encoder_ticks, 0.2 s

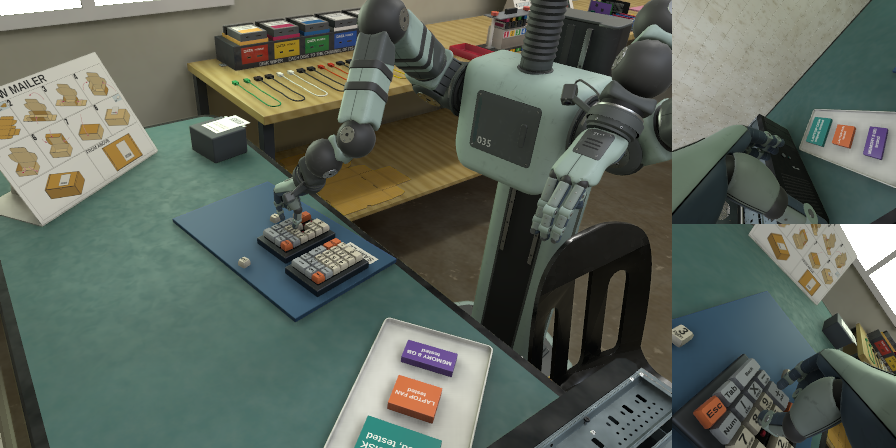R joints 131 -6 19 99 56 -30 76, 489 -246 66, 0 -1 -100, 1 -100 1, 18, tips 12 18 104, 12 61 106, 6 37 59, -8 34 54. L joints 168 52 49 116 74 -19 -33, 440 281 309, 0 0 -100, -100 0 0, 81, tips 13 10 103, 18 -89 104, 3 -89 105, -11 -90 102. Torso joints 594. Base. Camera 1069 532 686, -57 -62 -55, -74 67 2
3536,1984,2261,3176,2687,1705,2917,18,12,18,104,12,61,106,6,37,59,-8,34,54,3961,2643,2606,3362,2888,1837,1673,81,13,10,103,18,-89,104,3,-89,105,-11,-90,102,594,0,0,2048

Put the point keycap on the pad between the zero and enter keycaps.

3565,2004,2252,3208,2682,1720,2899,17,12,18,104,12,60,106,5,37,62,-8,34,55,3961,2642,2607,3362,2888,1837,1674,81,13,10,103,18,-89,104,3,-89,105,-11,-90,102,594,0,0,2048
